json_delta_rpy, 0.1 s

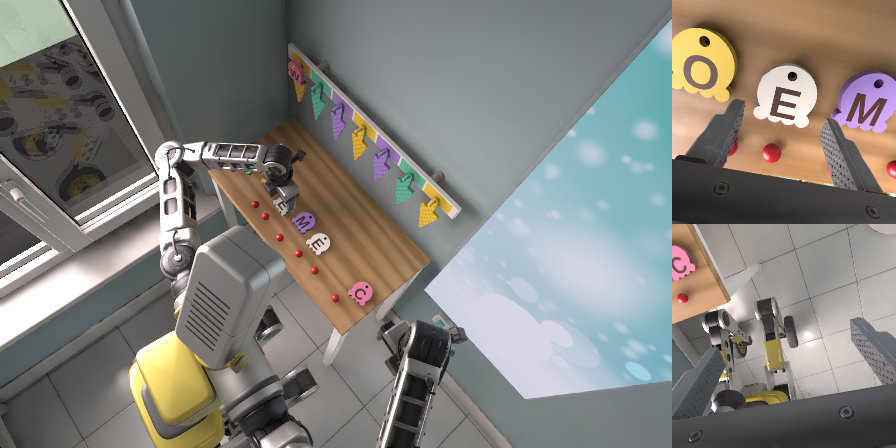R 330 -233 286, 0 0 -100, 0 -100 0, 110. L 372 321 53, 2 0 -100, 9 -100 0, 67. Base. Camera 98 -226 1178, 29 32 -90, 84 -54 8

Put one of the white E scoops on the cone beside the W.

{"left": {"position": {"x": -0.3, "y": -0.2, "z": -0.2}}}
